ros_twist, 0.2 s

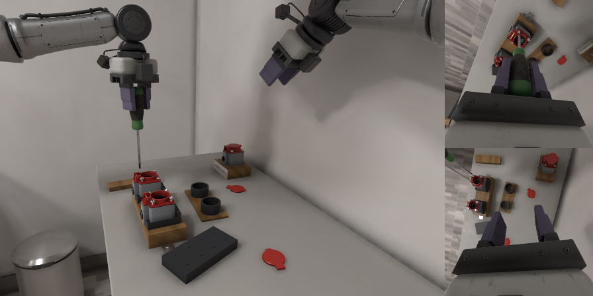R 294 -176 346, 29 60 -74, 91 -42 1, 50. L 199 130 267, -1 -1 -100, 94 -35 0, 29. Base. Camera -353 -271 372, 91 30 -30, 33 -94 4

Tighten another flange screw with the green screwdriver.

right_twist: {linear: {x: 0.000, y: 0.000, z: 0.000}, angular: {x: 0.00, y: 0.00, z: 0.00}}
right_gripper: {position: 0.050}
left_twist: {linear: {x: -0.004, y: 0.003, z: -0.011}, angular: {x: -0.01, y: 0.03, z: 2.19}}
left_gripper: {position: 0.000}
cmd_vel: {linear: {x: 0.000, y: 0.000}, angular: {z: 0.00}}
